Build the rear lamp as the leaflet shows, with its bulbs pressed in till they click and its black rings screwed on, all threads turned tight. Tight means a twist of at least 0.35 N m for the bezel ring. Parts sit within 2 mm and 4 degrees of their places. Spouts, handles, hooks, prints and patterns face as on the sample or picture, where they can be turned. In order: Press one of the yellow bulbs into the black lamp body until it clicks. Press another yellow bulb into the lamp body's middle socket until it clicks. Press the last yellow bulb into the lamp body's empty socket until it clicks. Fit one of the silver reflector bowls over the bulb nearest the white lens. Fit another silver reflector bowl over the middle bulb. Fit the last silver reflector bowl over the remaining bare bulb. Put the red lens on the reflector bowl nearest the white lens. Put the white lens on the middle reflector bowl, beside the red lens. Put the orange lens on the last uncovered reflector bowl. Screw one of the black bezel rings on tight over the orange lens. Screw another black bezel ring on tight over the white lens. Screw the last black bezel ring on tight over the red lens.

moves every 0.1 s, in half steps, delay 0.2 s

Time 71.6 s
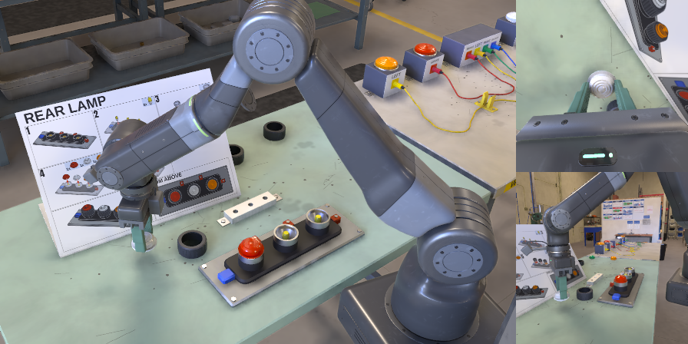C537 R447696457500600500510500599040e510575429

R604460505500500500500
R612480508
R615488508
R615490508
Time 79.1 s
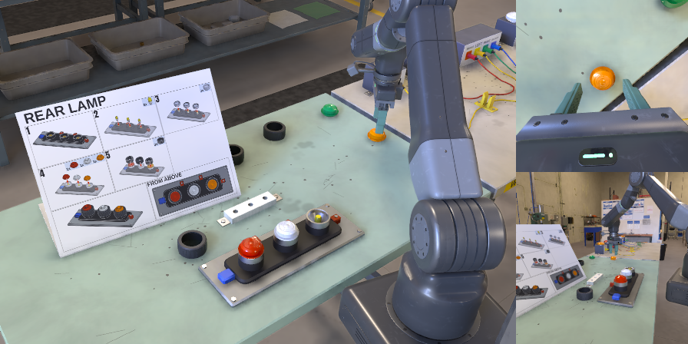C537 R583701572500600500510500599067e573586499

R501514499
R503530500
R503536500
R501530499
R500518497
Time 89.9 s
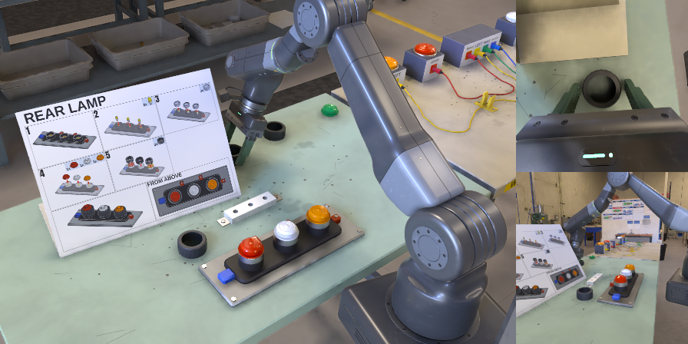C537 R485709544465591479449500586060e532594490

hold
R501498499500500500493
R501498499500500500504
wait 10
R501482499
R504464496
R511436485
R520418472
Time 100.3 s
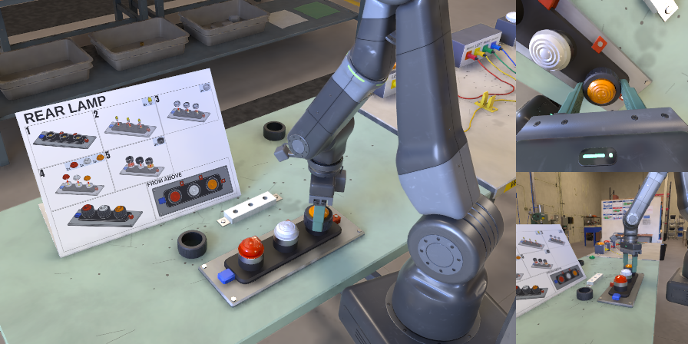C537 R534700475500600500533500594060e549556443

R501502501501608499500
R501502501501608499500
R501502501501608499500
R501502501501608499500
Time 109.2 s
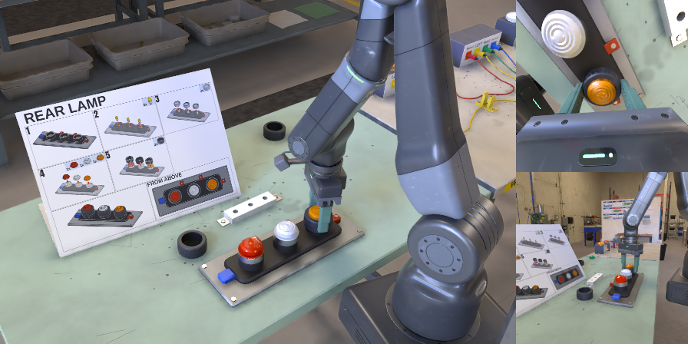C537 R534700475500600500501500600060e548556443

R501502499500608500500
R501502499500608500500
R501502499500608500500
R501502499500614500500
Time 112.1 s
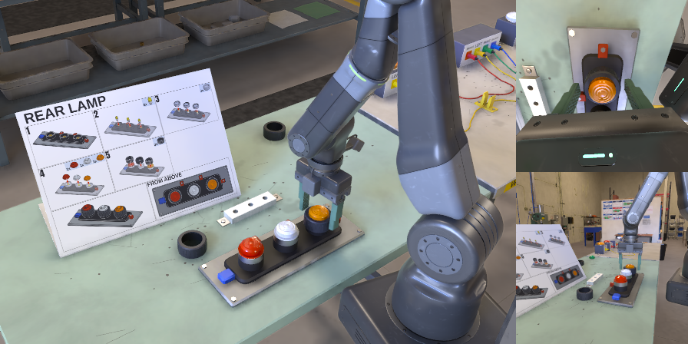C537 R535696475500600500569500427074e554553438

R490450558500476500504
R484476580500468500500
R480496590500464500500
R480508593500464500500
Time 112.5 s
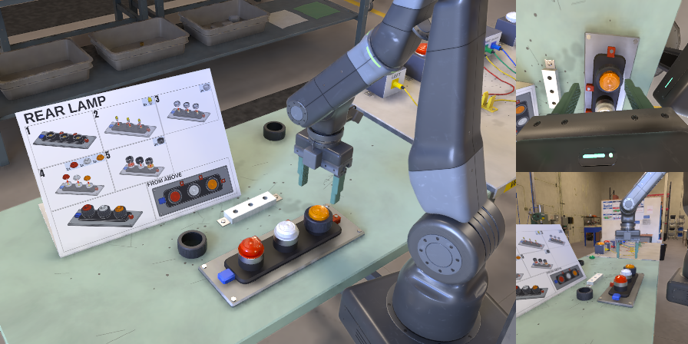C537 R533684483500600500577500436074e560551437

R482512594501464499500
R483512593501462499500
R481512591500462500500
R481512591501462501500
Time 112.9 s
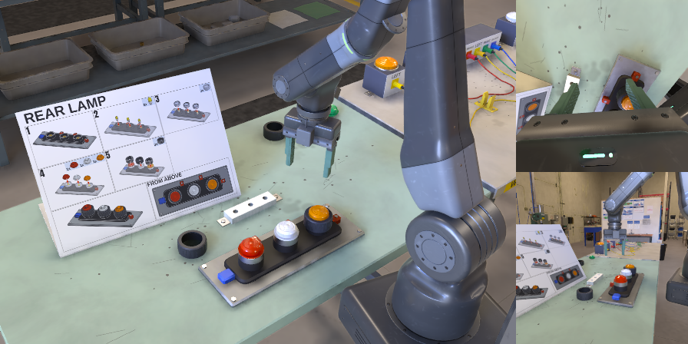C537 R528685504500600500591500459078e552557451

R481514591501464501500
R481512591501464501500
R481512591501462501500
R483512590501462499500
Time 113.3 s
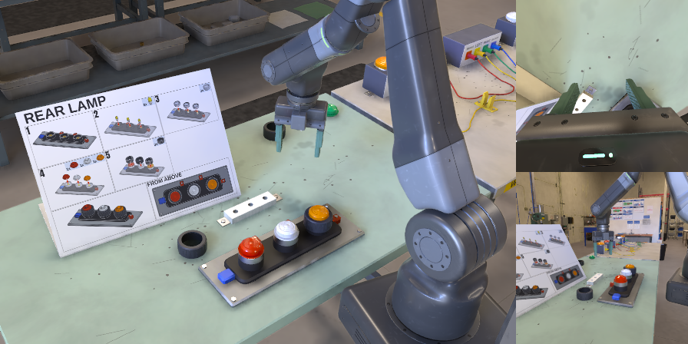C537 R524688524500600500599500486078e547565465

R483512590501464499500
R481512591501464501500
R481512591501464501500
R481512591500462500500
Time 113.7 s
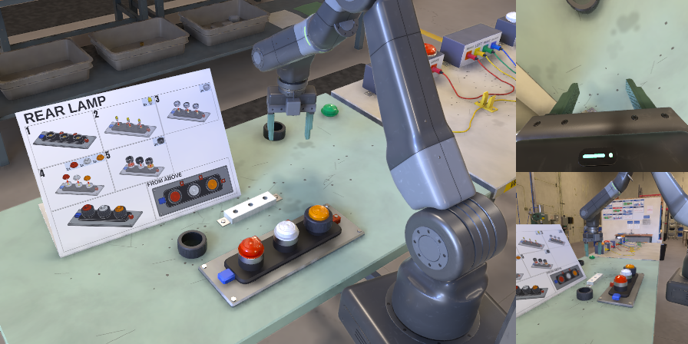C537 R520691544500600500599500514078e543575478

R480514590500462500500
R483520587501466501500
R485526579503470500500
R490528553503478500500
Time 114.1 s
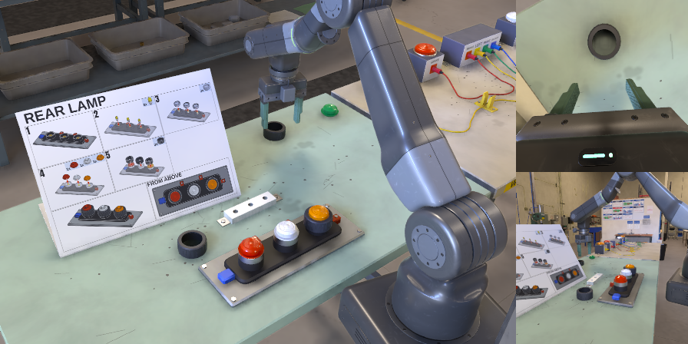C537 R516694563500600499591500541078e539588490

R494526527501480501500
R498514509501450501500
R501502501500414500500
R501498499500396500500
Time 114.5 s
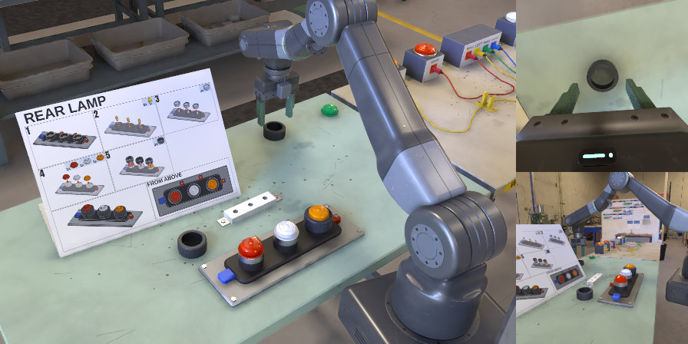C537 R514700574500600500581500558078e538597496

R501498499500394500500
R501500499500412500500
R500498497500436500500
R500498497500466500500
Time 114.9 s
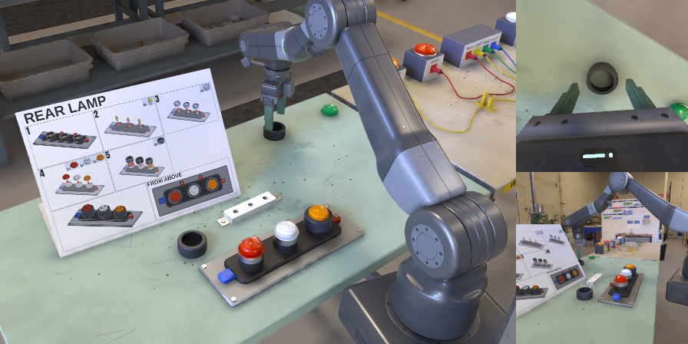C537 R514700574500600500521500598078e537597496

R501498499501488501500
hold
hold
hold
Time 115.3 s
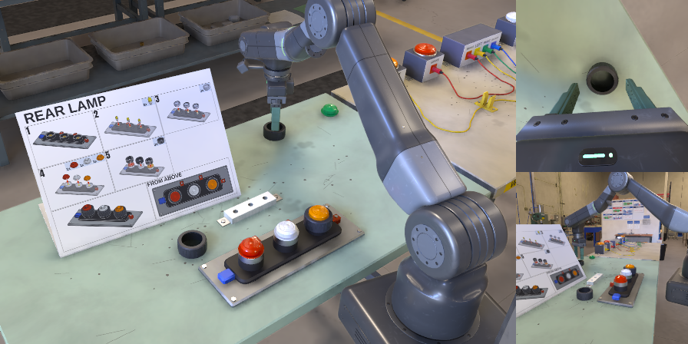C537 R513700574500600500499500600078e538597496

hold
R501498496
hold
hold
hold
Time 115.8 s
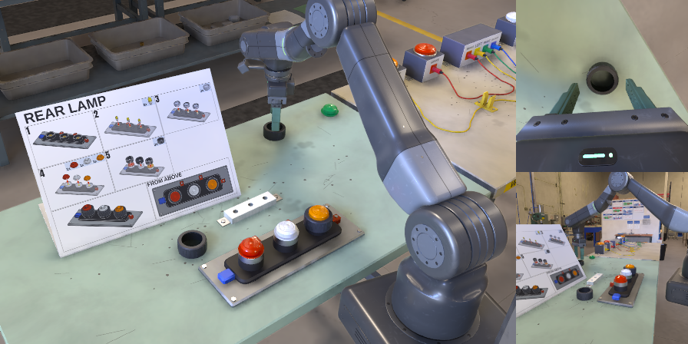C537 R514700574500600500499500600078e538596496

R503508500
R503518500
R501528501
R500530500
R500528500501500499500
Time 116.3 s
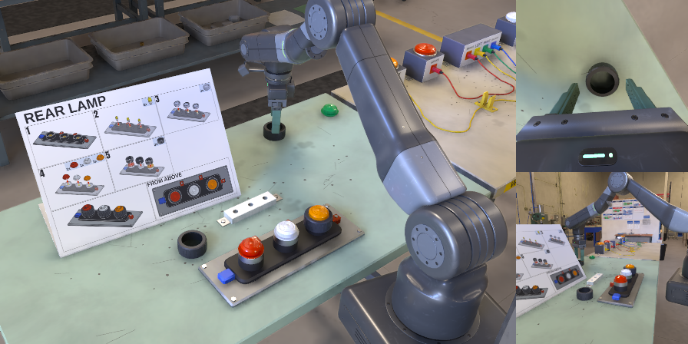C537 R514704574500600500499500600078e537598497

R501522499
R500512497500500500500
hold
hold
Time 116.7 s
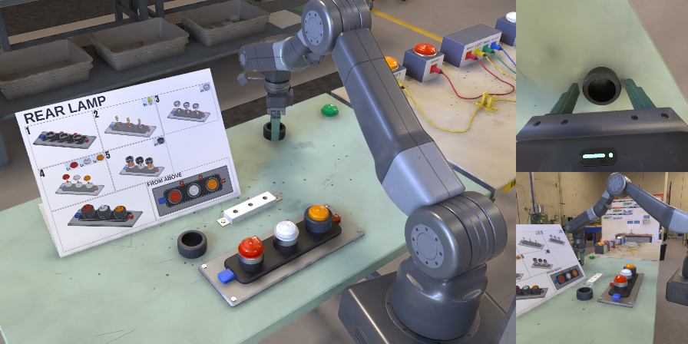C537 R514709574500600500499500600078e536601498

R501498499500500500478
hold
hold
hold
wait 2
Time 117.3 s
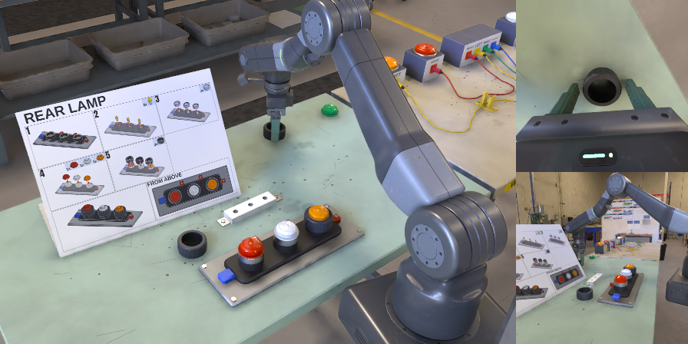C537 R514709574500600500499500600060e536601498

hold
R501498499500500500495
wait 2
R501482499
R501462496500498500500
R501436482500492500500
R503422462500486500500
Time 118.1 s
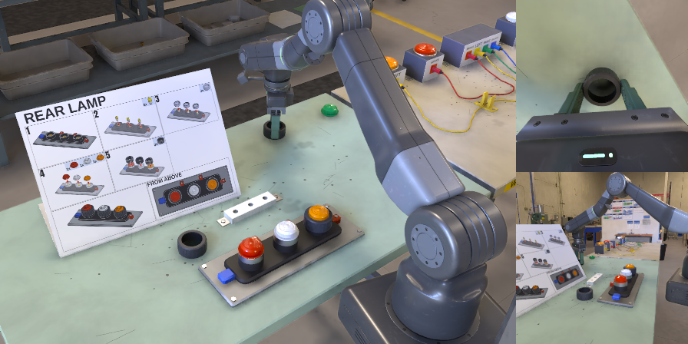C537 R514705574500600500499500600060e537599497

R503428438500474500500
R502450418500466500500
R502472409500462500500
R504486409499462499500
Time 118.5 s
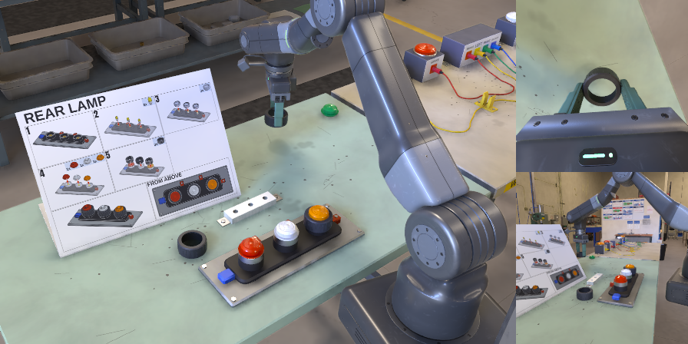C537 R514692562500600501481499598060e539584486

R505492409499460499500
R504492409500460500500
R503490408500462500500
R503492408497462500500
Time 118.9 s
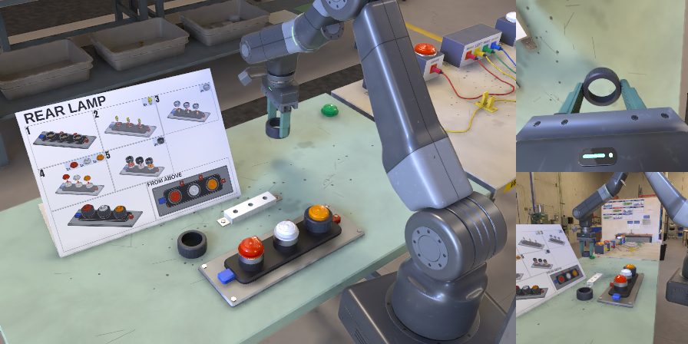C537 R514690543500600501453499588060e541573474

R504492409497462500500
R504492409500462500500
R504492409500462500500
R503492408500462500500
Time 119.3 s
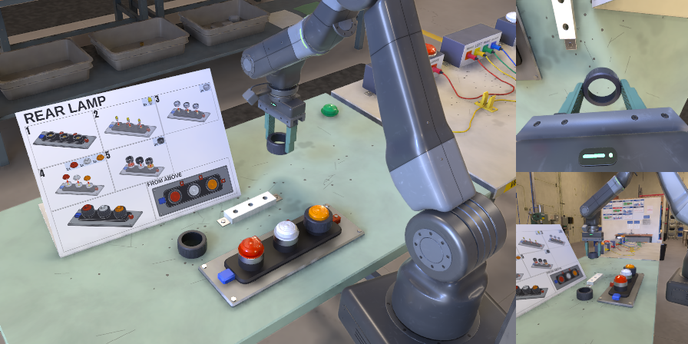C537 R515688523500600500430500572060e543565462

R504492409500460500500
R504492409500460500500
R504492409497462500500
R504492409497462500500
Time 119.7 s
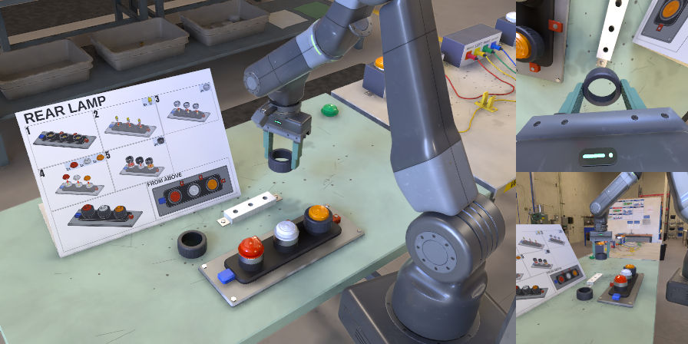C537 R516687504500600501412500548060e546559450

R504492409500462500500
R504494409500462500500
R504494409500462500500
R503494411497462500500
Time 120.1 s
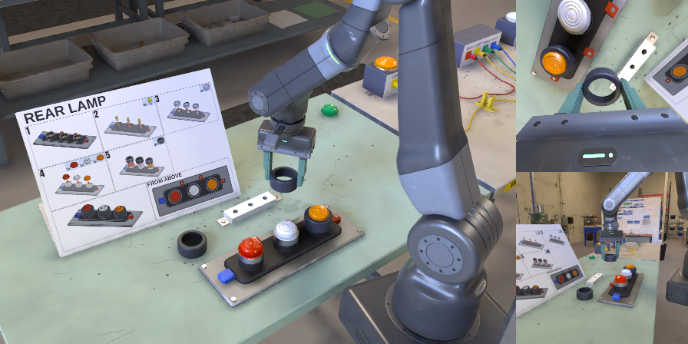C537 R516685484500600501402500522060e551554438

R503500414497462500500
R505508421499466501500
R505516442500476500500
R503520467500486500500
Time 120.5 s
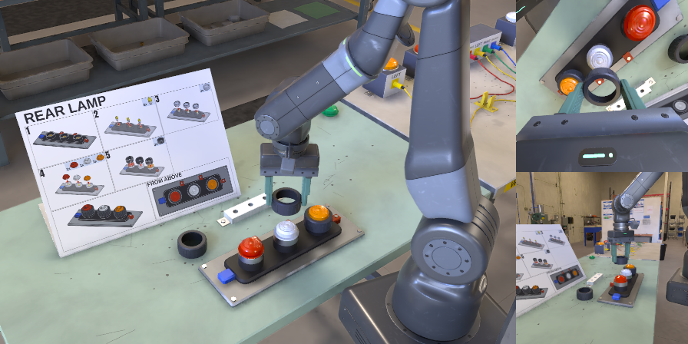C537 R517686466500600501400500494060e555551429

R501516487
hold
hold
hold
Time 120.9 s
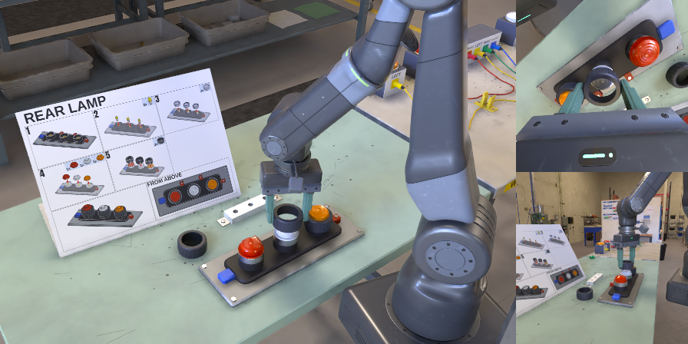C537 R517689461500600501401500488060e553552428

hold
hold
R500500503
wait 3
R501512499
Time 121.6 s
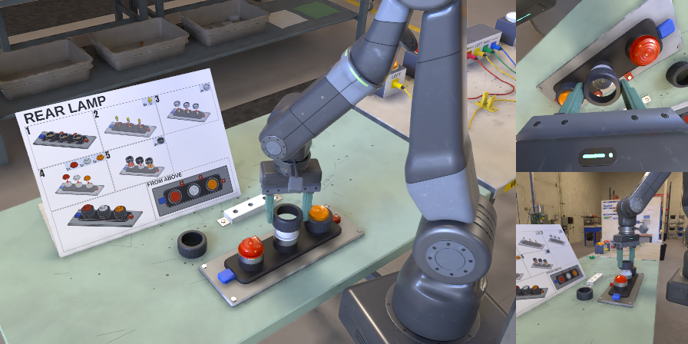C537 R517689462500600501401500488060e553552428

R503526497
R501530499
R501528499
R503526500
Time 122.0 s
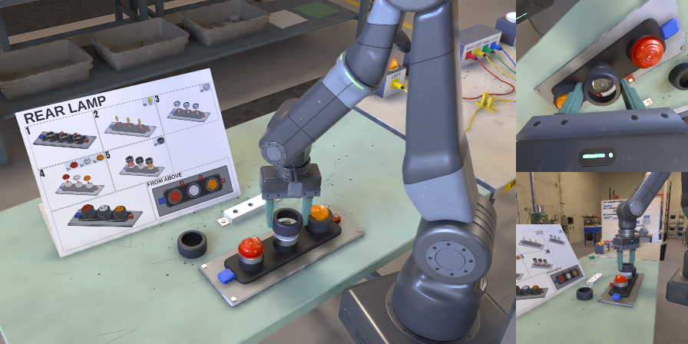C537 R517693461500600501401500488060e548553430

R503522500
R501520501
R500518500
hold
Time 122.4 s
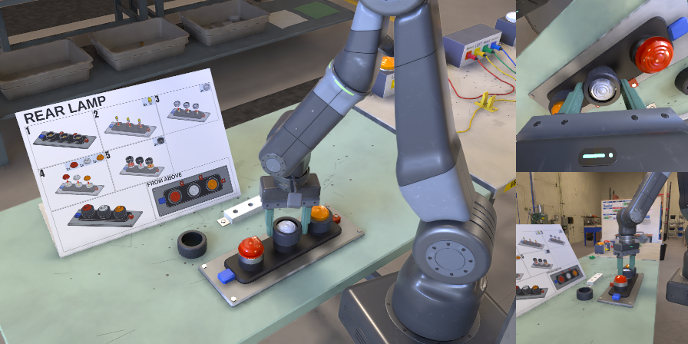C537 R517698462500600501401500488060e543556433

R503504500
hold
hold
R503504500500524500500
R503504500500552500500
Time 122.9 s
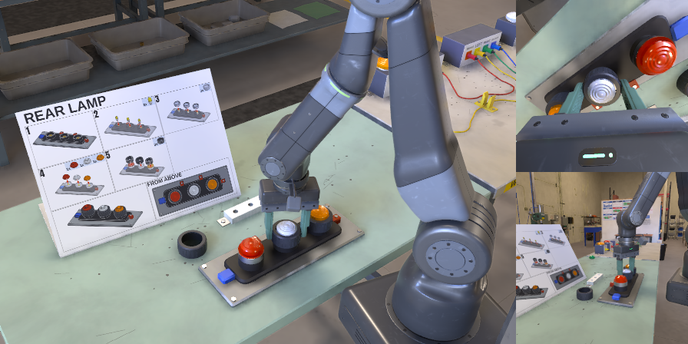C537 R517699461500600500401500488060e541556433

R503504500500582500500
R503504500500602500500
R503504500500610500500
R503504500500612500500
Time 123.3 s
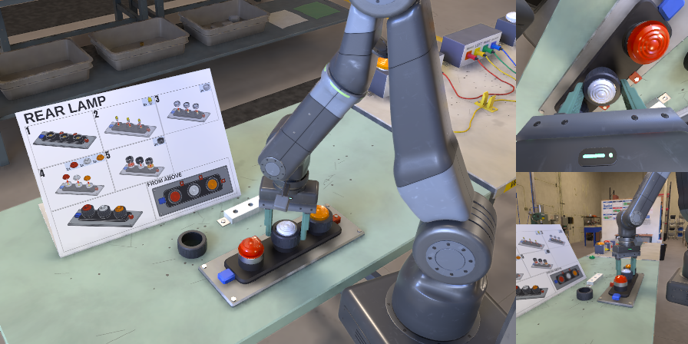C537 R517699461500600500405500532060e541556433

R501504501500614500500
R501504501500614500500
R503504500500612500500
R503504500500612500500
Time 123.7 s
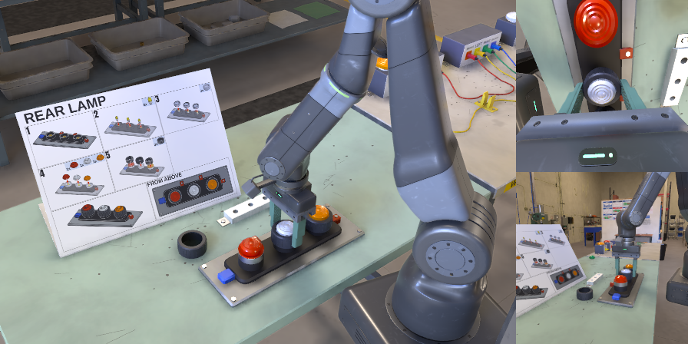C537 R517700461500600500459500591060e541556433

R503504500500614500500
R503504500500614500500
R503504500500612500500
R503504500500612500500
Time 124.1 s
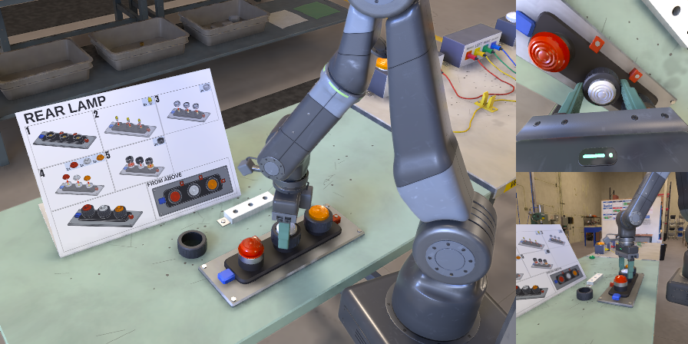C537 R517700461500600500539500592060e541556433

R503504500500614500500
R503504500500614500500
R503504500501612499500
R503504500501612499500
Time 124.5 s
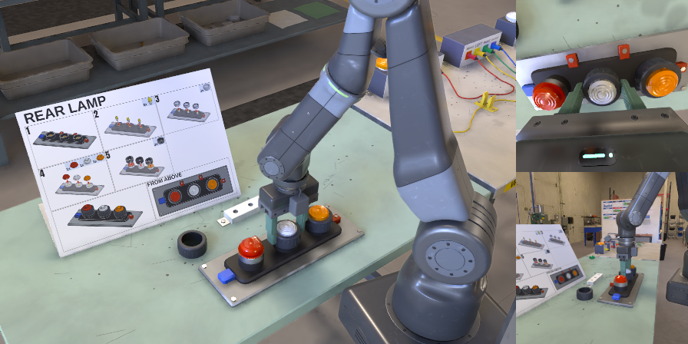C537 R517700461500600500594500534060e541556434

R503504500501614499500
R503504500501614499500
R503504500501614499500
R503504500501612499500
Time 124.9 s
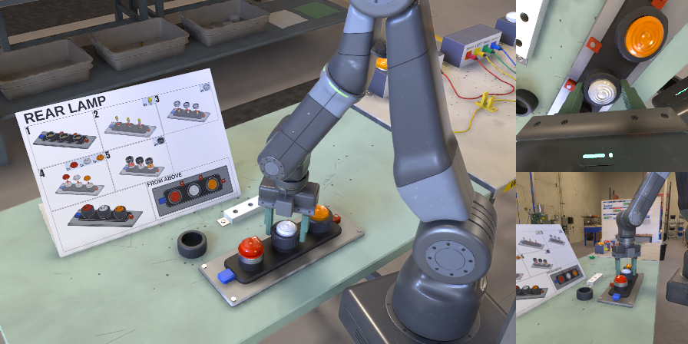C537 R517700461500600500589500455060e541556434

R503504500501612499500
R503504500500610500500
R503504500500592500500
R503504500500570500500
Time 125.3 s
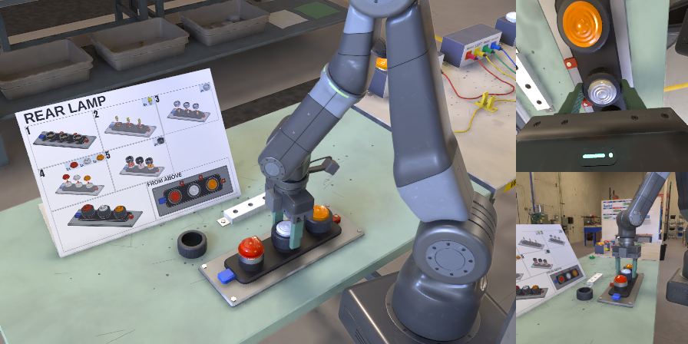C537 R517700461500600500528500404060e541556434

R503504500500540500500
hold
hold
R503504500500502500511
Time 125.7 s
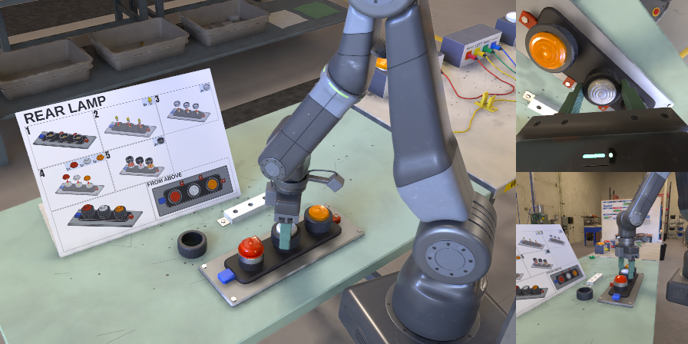C537 R517700461500600500486500401060e541556434

hold
hold
hold
R501502501
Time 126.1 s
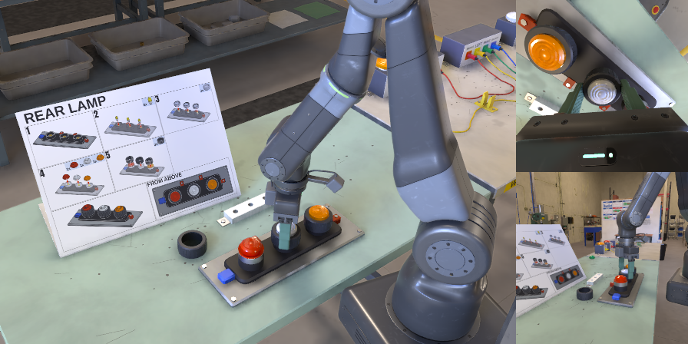C537 R517700461500600500485500401069e541556434

hold
hold
hold
R501500499500474500500
R501500499500446500500
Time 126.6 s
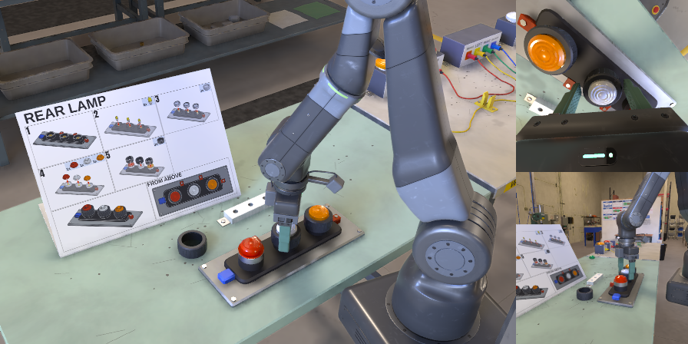C537 R517700462500600500485500401071e540557434

R501498499500420500500
R501498501500402500500
R501500501500392500500
R503500500500390500500
